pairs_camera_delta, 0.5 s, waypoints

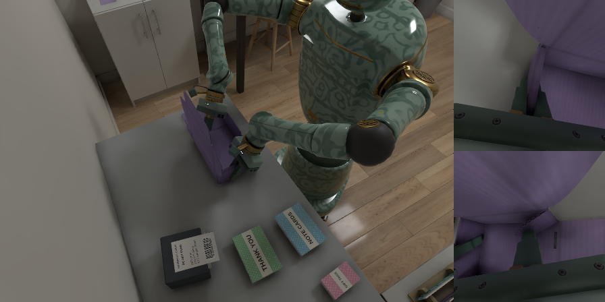R -76 -59 967, -25 94 21, -65 -33 69, 0. L 17 75 895, -43 69 58, -47 -72 51, 9. Base. Camera 799, -3 -57 -82

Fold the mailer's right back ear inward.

R: position x=+4 y=-2 z=-8 rotation rx=+0.9 ry=-0.9 rz=+3.3 grip=+1 | L: position x=-1 y=+0 z=+1 rotation rx=-0.3 ry=-0.3 rz=+0.4 grip=-9 | base forward=+0 left=+0 turn_left=+0.0
